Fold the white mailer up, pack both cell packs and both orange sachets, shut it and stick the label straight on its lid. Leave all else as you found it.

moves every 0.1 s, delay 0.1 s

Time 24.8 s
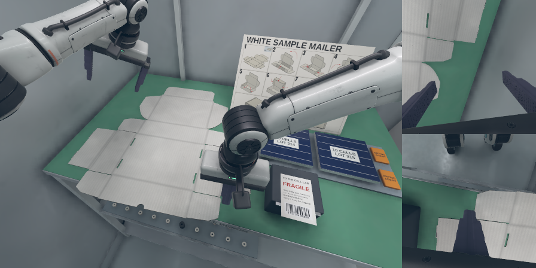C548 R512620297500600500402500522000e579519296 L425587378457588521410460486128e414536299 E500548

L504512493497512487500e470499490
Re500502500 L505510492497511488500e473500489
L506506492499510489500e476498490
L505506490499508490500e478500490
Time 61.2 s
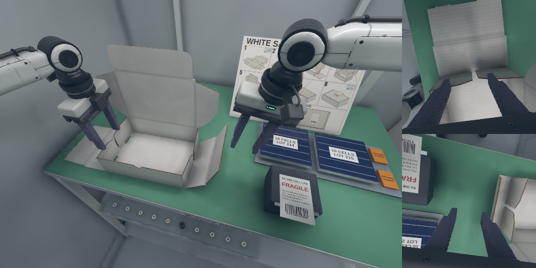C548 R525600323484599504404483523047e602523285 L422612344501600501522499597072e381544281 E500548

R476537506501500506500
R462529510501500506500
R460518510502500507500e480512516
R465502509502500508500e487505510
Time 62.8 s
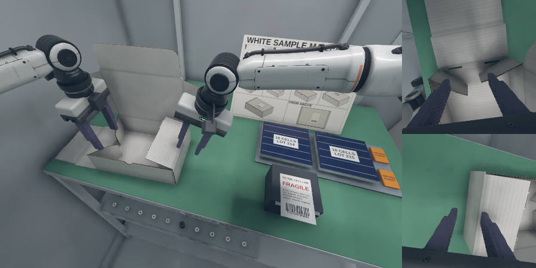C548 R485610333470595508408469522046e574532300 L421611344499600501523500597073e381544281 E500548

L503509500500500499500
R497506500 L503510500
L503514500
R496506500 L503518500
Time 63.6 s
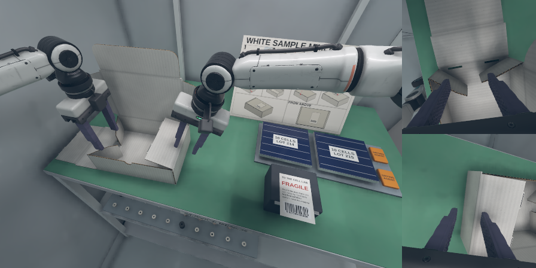C548 R482610334469595507407468521046e570533301 L421612344499600500523500597073e381544282 E500548

R486505504
R489505503 L501519501
R494504503 L496518501
R498504502 L490518502
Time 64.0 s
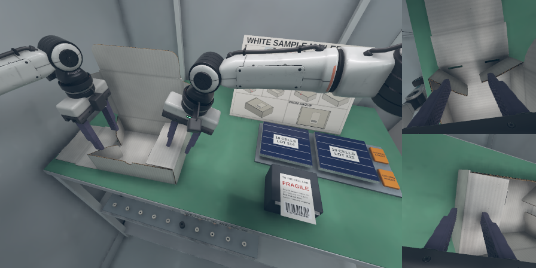C548 R477611334469595507407468521047e566534302 L421612344499600499523501597072e381544281 E500548

L484518503501498500500
L480518503
L482518501
hold
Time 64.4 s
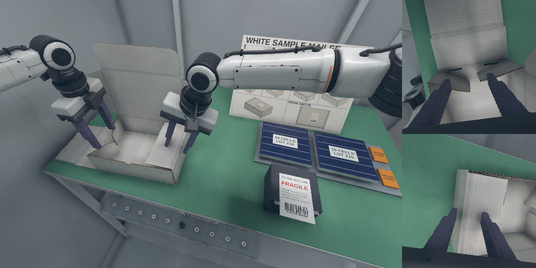C548 R476611334469595507408468521047e565534302 L418611345501600501522499598071e380544280 E500548

hold
hold
R498508502502501491500 L495519497
R497514501504502482500 L497517497
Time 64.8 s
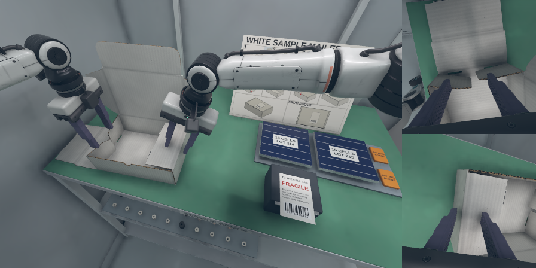C548 R477611334470595508407469521047e562533302 L417611346501600501521498598071e379544279 E500548

R497521499507502478500
R500524496510502479483e451491497
R504523495514502484500
R507519495517501488471
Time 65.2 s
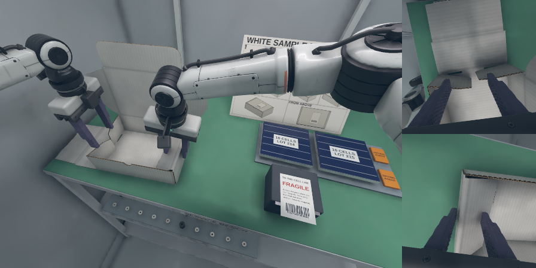C548 R476618333496598518403493521047e547530302 L417611345501600501521498598071e380544279 E500548

R507514494518500492500
R506507494517500495460
R505501496510500497500
R506502498
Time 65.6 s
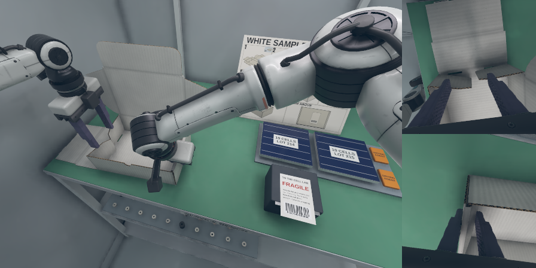C548 R478623330508588546402497522018e538526300 L417611345501600501522498598071e380544279 E500548

hold
R501503499
hold
R501503500499500500497
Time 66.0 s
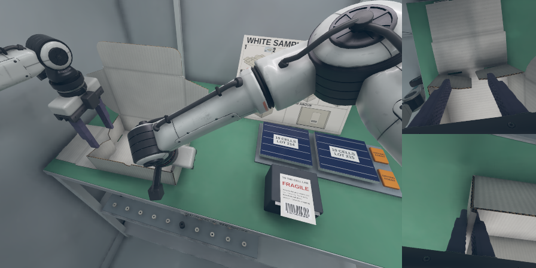C548 R479623330510588547402499522009e537526299 L417611345501600501522498598071e380544279 E500548

R501503500499500500497
R501503500499500500497
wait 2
R501511500 L501516496
R501517499 L504513495
R501519499 L504501495
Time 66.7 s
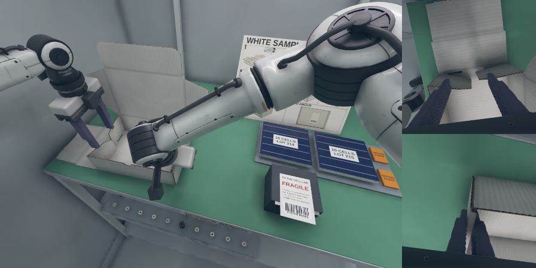C548 R479623330510588547402500522009e537526300 L418611345500600501522499598072e380544280 E500548

L503487496498497500460
L513479492498484497460
L525480486495471494460
L534488487493465492500e503497503
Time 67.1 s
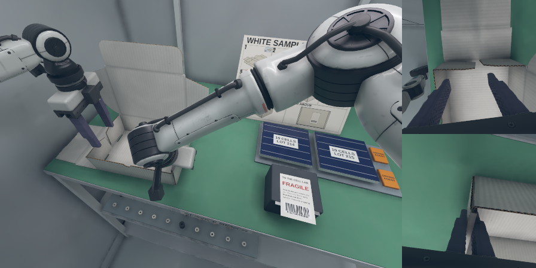C548 R479623330510588547402500521009e538526300 L423605341503600498505501600070e380542280 E500548

L540496492492464492460e508499508
L543501495492464492462e508504507
L543502497493464492500e507507506
L542501500493463492500e507505506
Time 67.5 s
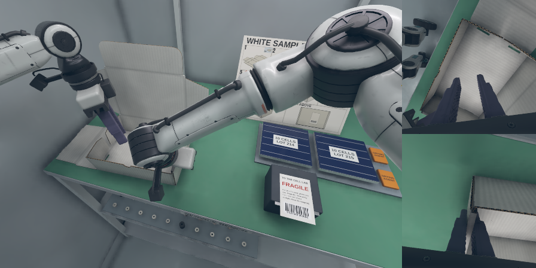C548 R479624330510588547402499522009e537527300 L440603336518598494453514587024e382543282 E500548

L542501503492463491500e507505506
L543501508493464491500e509506507
L542503511493465492500e511507508
L542503512494470493500e513503510
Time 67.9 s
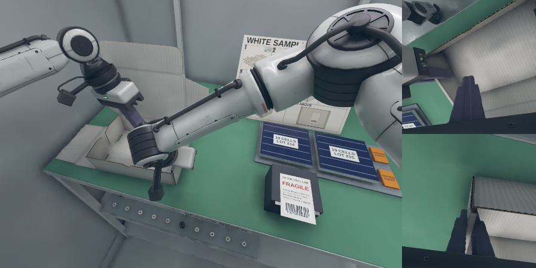C548 R480623330510588547402500522009e538526300 L462602338534594498415531541000e387546286 E500548

Re497507500 L541504512496476495500e517503512
L540508509498487497500e519506512
L537513504499496498500
L522519502
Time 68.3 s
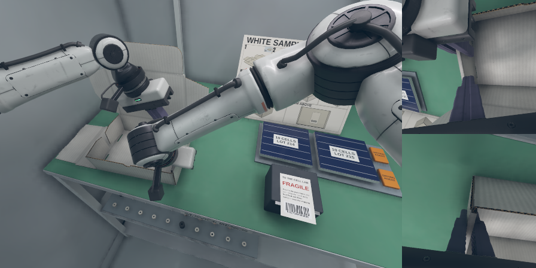C548 R479623330510588547402500522009e537525300 L478604341538592503409537520000e394546290 E500548

L506523502
L499524502
L499524501
L499525501
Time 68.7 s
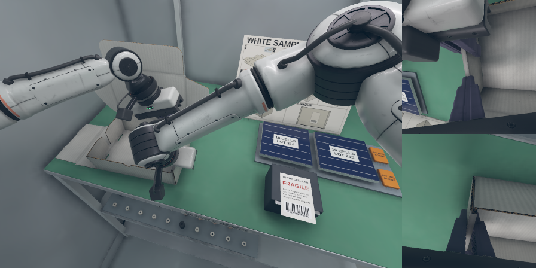C548 R480623331509588547402499521009e538526301 L482610342540592503410538520000e397551293 E500548

hold
hold
R501510499 L498504501
R502505500 L495487502500500503500
